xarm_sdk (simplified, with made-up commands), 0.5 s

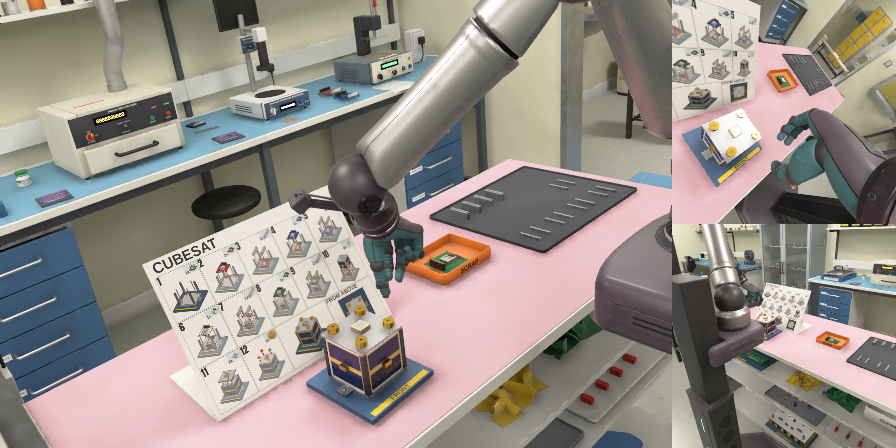R 416 269 1095, 0 1 -100, 47 -88 -1, 32, tips 14 23 124, 24 70 125, 7 71 126, -10 41 65, -21 40 59. Base. Camera -223 833 1585, 73 -55 -41, -64 -75 -14
arm.set_servo_cartesian([416.0, 268.7, 1095.3, -179.5, -0.1, 28.3])
arm.set_gripper_position(286)
arm.move_thumb(14.4, 23.2, 124.3)
arm.move_index(23.7, 70.5, 125.2)
arm.move_middle(6.7, 70.7, 125.7)
arm.move_ring(-10.2, 40.6, 65.2)
arm.move_little(-21.3, 39.7, 58.6)
base.move(0.0, 0.0, 0.0)

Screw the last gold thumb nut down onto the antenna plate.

arm.set_servo_cartesian([407.0, 264.0, 1107.2, -180.0, 0.1, 37.3])
arm.set_gripper_position(290)
arm.move_thumb(14.6, 23.3, 124.3)
arm.move_index(23.6, 70.4, 125.2)
arm.move_middle(6.7, 70.8, 125.8)
arm.move_ring(-10.2, 39.8, 65.8)
arm.move_little(-21.4, 38.7, 59.6)
base.move(0.1, -0.1, 0.0)
